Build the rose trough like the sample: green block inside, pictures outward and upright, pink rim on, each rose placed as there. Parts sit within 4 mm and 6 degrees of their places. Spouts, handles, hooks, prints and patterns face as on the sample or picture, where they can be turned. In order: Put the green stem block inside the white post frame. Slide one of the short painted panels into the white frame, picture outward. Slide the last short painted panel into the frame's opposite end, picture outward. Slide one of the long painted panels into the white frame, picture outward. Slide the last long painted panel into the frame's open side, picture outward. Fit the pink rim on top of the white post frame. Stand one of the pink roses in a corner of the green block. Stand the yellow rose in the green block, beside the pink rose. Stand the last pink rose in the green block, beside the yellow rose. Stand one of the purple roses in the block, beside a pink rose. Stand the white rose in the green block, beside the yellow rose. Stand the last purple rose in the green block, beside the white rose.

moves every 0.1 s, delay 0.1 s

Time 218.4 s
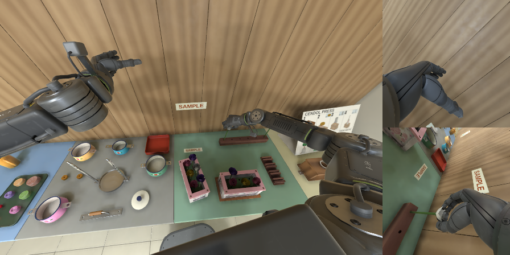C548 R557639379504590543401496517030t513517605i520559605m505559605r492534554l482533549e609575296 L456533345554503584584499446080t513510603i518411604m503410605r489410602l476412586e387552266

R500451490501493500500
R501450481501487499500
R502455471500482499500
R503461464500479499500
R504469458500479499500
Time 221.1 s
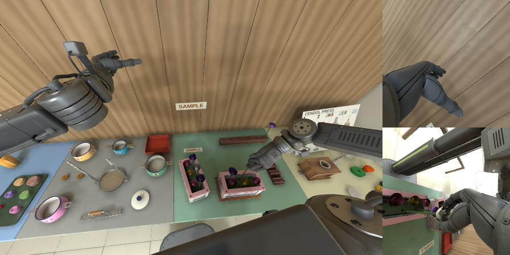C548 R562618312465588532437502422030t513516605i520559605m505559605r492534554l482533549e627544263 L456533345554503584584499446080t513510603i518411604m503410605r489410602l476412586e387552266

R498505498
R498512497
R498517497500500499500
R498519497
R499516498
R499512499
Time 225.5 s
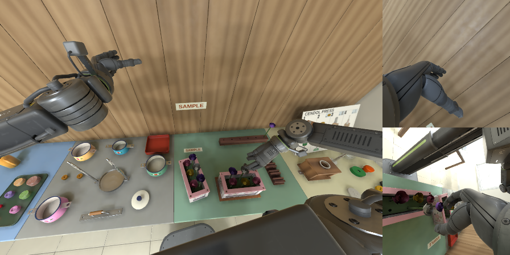C548 R564620316472590532429503430047t513510605i520569605m505569605r492534555l482533550e627546266 L456533345554503584584500446080t513510603i518411604m503410605r489410602l476412586e387552266

R524478527500522500500
R525483528500522501500
R526486529500522501500
R526489529500522500500
R526490530501522500500
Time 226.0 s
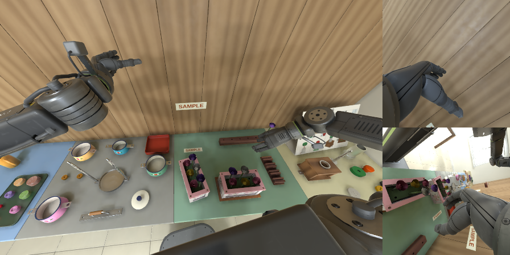C548 R576612329483590539409502458047t513510605i520569605m505569605r492534555l482533550e627542261 L455533345554503584584499446080t513510603i518411604m503410605r489410602l476412586e387552266

R526492530501522500500
R527493530501522500500
R527495530500522500500
R527497530501522499500
R526499530501522499500
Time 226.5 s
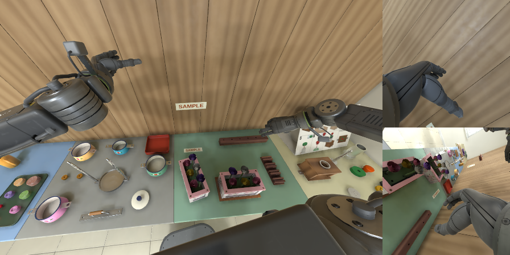C548 R588609344497590543400501491047t513510605i520569605m505569605r492534555l482533550e627542262 L455533345554503584584500446080t513510603i518411604m503410605r489410602l476412586e387552266

R526499531501521499500
R526500531500521500500
R526502531500522500500
R526504530501522500500
R526506530501522499500
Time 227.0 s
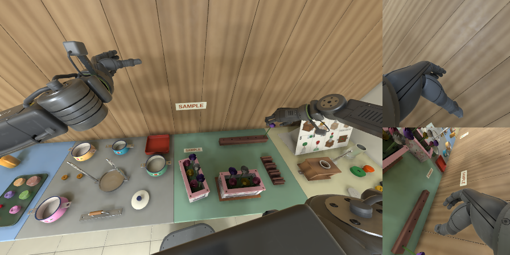C548 R602610360513591540404501528047t513510605i520569605m505569605r492534555l482533550e626546268 L455533345554503584584499446080t513510603i518411604m503410605r489410602l476412586e387552266

R526507530501522499500
R526508530501522499500
R525510530501522500500
R525513530501522500500
R524516529501522499500
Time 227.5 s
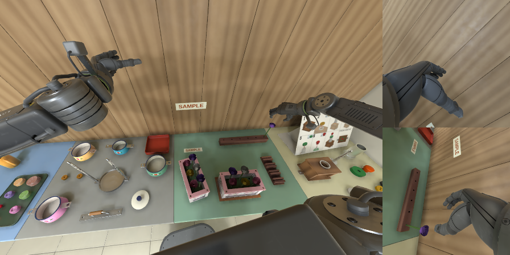C548 R613613373524591535417501555047t513510605i520569605m505569605r492534555l482533550e625552274 L455533345554503584584499446080t513510603i518411604m503410605r489410602l476412586e387552266

R523520528501522499500
R521525526501521499500
R519530523501518499500
R514534516500513499500
R508533509500508499500
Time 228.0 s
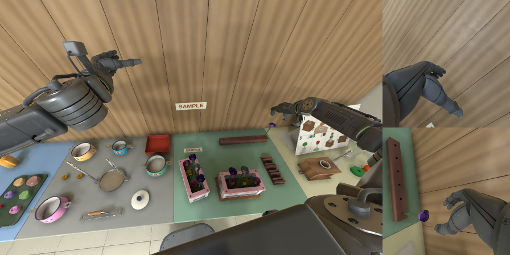C548 R624624385534590526438501578047t513510605i520569605m505569605r492534555l482533550e620562284 L455533345554504584584499446080t513510603i518411604m503410605r489410602l476412586e387552266

R502527503
R499519499
R498510498
R499504498
hold
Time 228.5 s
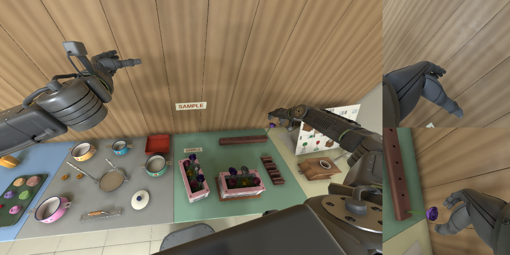C548 R625634386536590524442501581047t513510605i520569605m505569605r492534555l482533550e616568288 L455533345554503584584500446080t513510603i518411604m503410605r489410602l476412586e387552266

hold
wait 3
R499504498
R498510497501500499500
R498515497
R498516498
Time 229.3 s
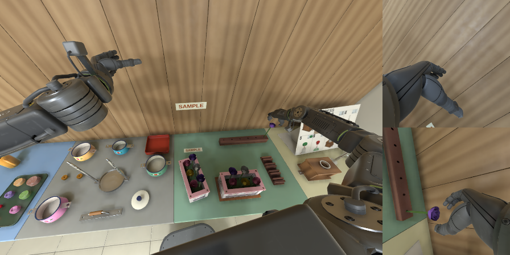C548 R625636386536590524442501581047t513510605i520569605m505569605r492534555l482533550e615569289 L455533345554503584584499446080t513510603i518411604m503410605r489410602l476412586e387552266

R498513498
R498509498
R498505498
hold
hold
